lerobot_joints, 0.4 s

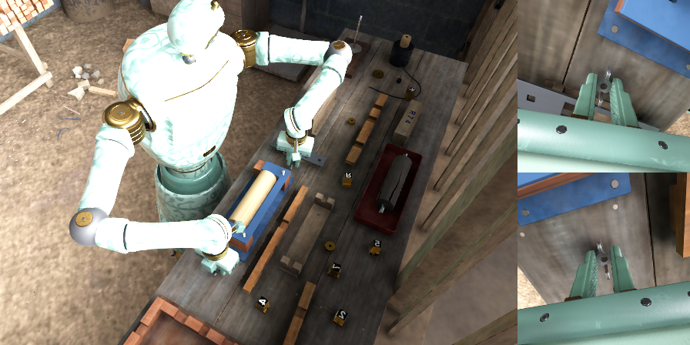R joints 97 56 -84 102 -130 109 -91, 535 -300 829, 0 0 -100, 98 20 0, 18. L joints 109 38 -100 121 -122 99 -12, 444 134 828, 0 1 -100, -90 -43 0, 18. Torso joints 191. Base. Camera 898 -533 1833, -41 44 -80, 74 68 0
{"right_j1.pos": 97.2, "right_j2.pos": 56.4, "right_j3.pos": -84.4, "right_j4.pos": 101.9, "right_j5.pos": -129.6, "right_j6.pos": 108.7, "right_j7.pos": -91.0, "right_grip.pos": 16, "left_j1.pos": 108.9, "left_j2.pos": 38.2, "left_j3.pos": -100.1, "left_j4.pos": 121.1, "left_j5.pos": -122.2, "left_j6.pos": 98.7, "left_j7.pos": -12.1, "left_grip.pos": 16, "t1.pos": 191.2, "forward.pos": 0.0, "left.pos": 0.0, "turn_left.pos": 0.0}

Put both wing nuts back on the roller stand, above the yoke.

{"right_j1.pos": 107.4, "right_j2.pos": 55.6, "right_j3.pos": -85.0, "right_j4.pos": 101.8, "right_j5.pos": -128.0, "right_j6.pos": 118.7, "right_j7.pos": -96.8, "right_grip.pos": 0, "left_j1.pos": 117.0, "left_j2.pos": 37.8, "left_j3.pos": -94.9, "left_j4.pos": 120.5, "left_j5.pos": -114.6, "left_j6.pos": 105.7, "left_j7.pos": -15.1, "left_grip.pos": 0, "t1.pos": 191.3, "forward.pos": 0.0, "left.pos": 0.0, "turn_left.pos": 0.0}
